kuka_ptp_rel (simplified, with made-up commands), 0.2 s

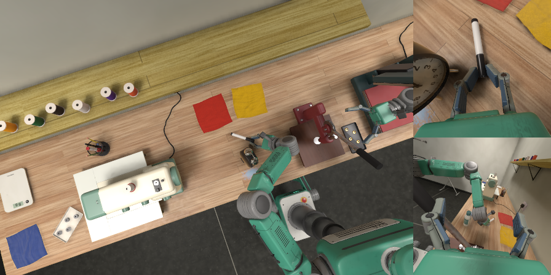R joints 134 22 34 87 53 -67 62, 533 -43 360, -16 98 -7, 98 17 5, 116. L joints 104 23 56 93 69 84 129, 605 269 19, 35 53 -77, 83 -56 -1, 17. Torso joints 326. Base. Camera 567 522 1241, 10 -2 -99, -29 -96 -1

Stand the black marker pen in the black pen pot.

R: PTP_REL {A1 1.26, A2 -0.28, A3 0.40, A4 0.11, A5 0.34, A6 0.33, A7 1.19}
L: PTP_REL {A1 1.41, A2 0.98, A3 0.43, A4 1.68, A5 -0.39, A6 -0.19, A7 0.52}
L: GRIP(0.0)
